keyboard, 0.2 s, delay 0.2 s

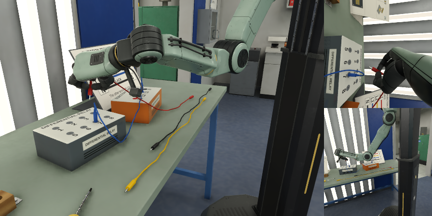R -211 191 710, -25 63 74, -97 -18 -18, 0, tips 23 46 127, 25 69 130, 8 54 75, -13 51 67. Base. Camera 400, 0 34 94, 100 0 0

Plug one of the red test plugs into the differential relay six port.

> a10 f24 s1 i5 q2 l1
